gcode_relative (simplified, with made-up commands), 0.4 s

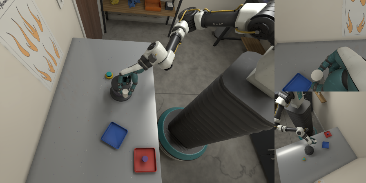R 475 -403 1061, 55 45 -70, 64 -77 1, 12, tips 15 28 124, 15 65 126, 7 45 63, -10 42 56, -22 41 52. Base. Camera 665 -180 1605, -37 -30 -88, -74 66 9

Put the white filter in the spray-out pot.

G91 G1 X-0.6 Y-0.9 Z0.0 A0.0 B0.0 C0.0 S0.0
M100 (base) -1.1 -20.5 -11.5
